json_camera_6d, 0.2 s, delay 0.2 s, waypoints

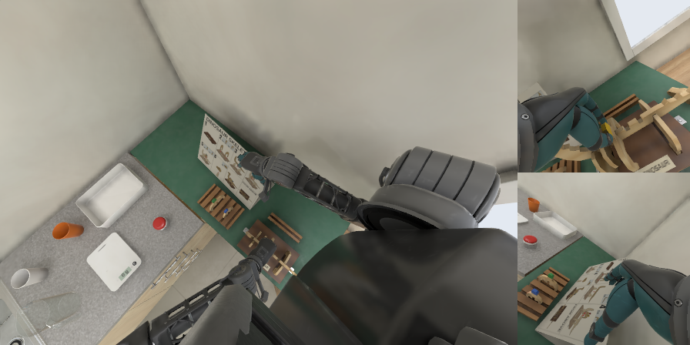R -24 4 673, 0 31 95, -77 -61 20, 96, tips 15 -12 123, 21 106 124, 4 106 125, -13 107 122. L 32 313 748, 1 32 95, -63 74 -25, 9, tips 15 -29 124, 16 -62 125, 6 -44 65, -10 -42 57. Base. Camera 978, 0 -31 -95
{"right": {"position": [-0.024, 0.004, 0.673], "rotation": [-0.640, 0.730, -0.240, -0.768, -0.608, 0.200], "gripper": 0.096, "thumb": [0.015, -0.012, 0.123], "index": [0.021, 0.106, 0.124], "middle": [0.004, 0.106, 0.125], "ring": [-0.013, 0.107, 0.122]}, "left": {"position": [0.032, 0.313, 0.748], "rotation": [0.780, 0.590, -0.209, -0.626, 0.739, -0.249], "gripper": 0.009, "thumb": [0.015, -0.029, 0.124], "index": [0.016, -0.062, 0.125], "middle": [0.006, -0.044, 0.065], "ring": [-0.010, -0.042, 0.057]}, "base": [0.000, 0.000, 0.000]}

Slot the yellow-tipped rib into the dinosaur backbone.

{"right": {"position": [-0.023, 0.005, 0.674], "rotation": [-0.640, 0.730, -0.240, -0.768, -0.608, 0.200], "gripper": 0.096, "thumb": [0.015, -0.012, 0.123], "index": [0.021, 0.106, 0.124], "middle": [0.004, 0.106, 0.125], "ring": [-0.013, 0.107, 0.122]}, "left": {"position": [0.032, 0.314, 0.749], "rotation": [0.780, 0.590, -0.209, -0.625, 0.739, -0.249], "gripper": 0.014, "thumb": [0.015, -0.025, 0.124], "index": [0.015, -0.066, 0.125], "middle": [0.006, -0.044, 0.065], "ring": [-0.010, -0.041, 0.058]}, "base": [0.000, 0.000, 0.000]}
